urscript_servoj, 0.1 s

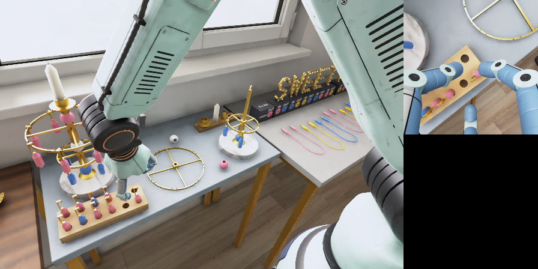R joints -44 29 115 -56 35 -106, 389 262 129, 36 -20 -91, -90 -33 -28, 49, tips 0 -19 147, 17 9 146, -52 30 146. Torso joints 270. Base. Camera -16 363 574, 63 -46 -62, -54 -84 7
servoj([-0.7688, 0.5114, 2.0068, -0.9751, 0.6194, -1.8473])
rq_move(167)
set_thumb([0.000, -0.019, 0.147])
set_index([0.017, 0.009, 0.146])
set_middle([-0.052, 0.030, 0.146])
set_torso([0.270])
set_base([0.000, 0.000, 0.0000])

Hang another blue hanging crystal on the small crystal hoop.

servoj([-0.8743, 0.5846, 1.9520, -1.1218, 0.6355, -1.8860])
rq_move(165)
set_thumb([0.000, -0.020, 0.147])
set_index([0.017, 0.009, 0.147])
set_base([0.000, 0.000, 0.0001])
